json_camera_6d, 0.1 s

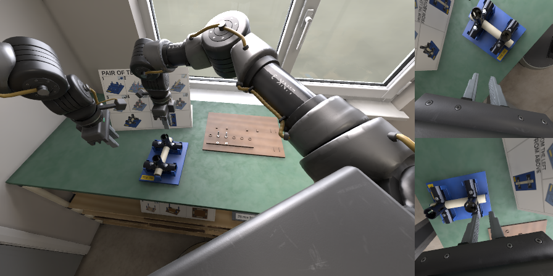R -166 -60 687, 0 63 77, 7 -77 63, 22. L -311 7 547, 2 50 87, 25 84 -49, 24. Base. Camera 655, 0 -63 -77
{"right": {"position": [-0.166, -0.060, 0.687], "rotation": [-0.998, -0.054, 0.042, 0.068, -0.773, 0.631], "gripper": 0.022}, "left": {"position": [-0.311, 0.007, 0.547], "rotation": [0.967, -0.227, 0.111, 0.252, 0.836, -0.487], "gripper": 0.024}, "base": [0.000, 0.000, 0.000]}

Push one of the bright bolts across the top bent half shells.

{"right": {"position": [-0.102, -0.064, 0.710], "rotation": [-0.996, -0.067, 0.053, 0.086, -0.772, 0.630], "gripper": 0.022}, "left": {"position": [-0.284, -0.016, 0.601], "rotation": [0.997, -0.081, 0.014, 0.079, 0.886, -0.457], "gripper": 0.024}, "base": [0.000, 0.000, 0.000]}
